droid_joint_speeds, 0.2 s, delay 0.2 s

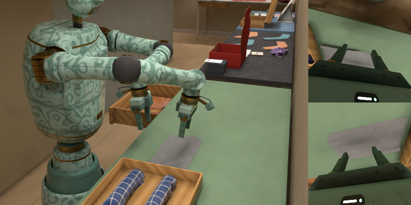R joints 106 13 -115 71 -95 89 31, 547 -81 897, -13 1 -99, -10 -100 0, 72. L joints 94 2 -96 105 108 -105 130, 380 -67 902, 14 -2 -99, 12 99 0, 72. Torso joints 288. Base. Camera 741 -1298 1512, -23 90 -38, 97 25 0

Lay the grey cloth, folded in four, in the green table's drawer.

[0.00, 0.01, 0.00, 0.02, 0.00, 0.00, 0.01, 0.35, 0.00, 0.00, 0.00, 0.01, 0.00, 0.00, 0.01, 0.34, 0.000, 0.064, -0.061, 0.02]
